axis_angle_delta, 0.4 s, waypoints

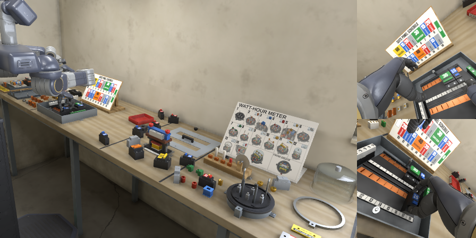R 401 222 68, 1 2 -100, 100 -2 1, 39, tips 15 17 124, 24 70 126, 7 71 126, -10 43 56, -22 42 51. L 503 330 193, 0 0 -100, -100 0 0, 80, tips 15 1 124, 24 -94 126, 6 -94 126, -10 -40 66, -22 -39 60. Base. Camera -471 -1333 658, 76 56 -34, 62 -78 9

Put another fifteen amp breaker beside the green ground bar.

right position: 0.0 0.0 0.2; gripper: 4.6; thumb: 0.0 -0.5 0.0; index: 0.0 0.4 0.0; middle: 0.0 0.4 0.0; ring: 0.0 0.0 0.0; little: 0.0 0.0 0.0
left position: 0.0 0.0 0.0; gripper: 8.0; thumb: 0.0 0.0 0.0; index: 0.0 0.0 0.0; middle: 0.0 0.0 0.0; ring: 0.0 0.0 0.0; little: 0.0 0.0 0.0
base: 0.0 0.0 0.0
